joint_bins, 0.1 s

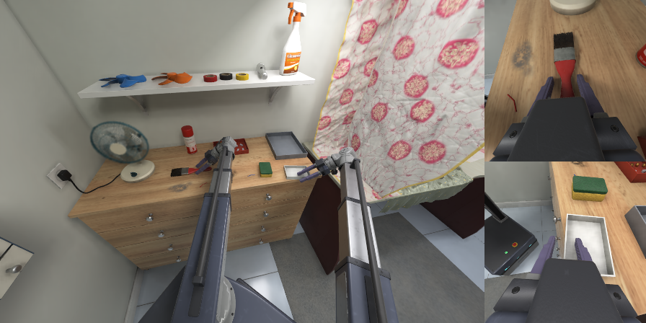R joints -10 185 185 49 -108 -105, 708 118 870, -42 66 -62, 84 54 0, 40. L joints 31 108 108 -50 -99 98, 452 624 867, -53 56 -63, 73 68 0, 47. Torso joints 529. Camera 32 48 1489, 64 42 -65, 55 -84 0

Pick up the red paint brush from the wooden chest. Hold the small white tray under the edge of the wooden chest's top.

128 128 128 128 128 127 0 128 128 128 128 128 128 22 128
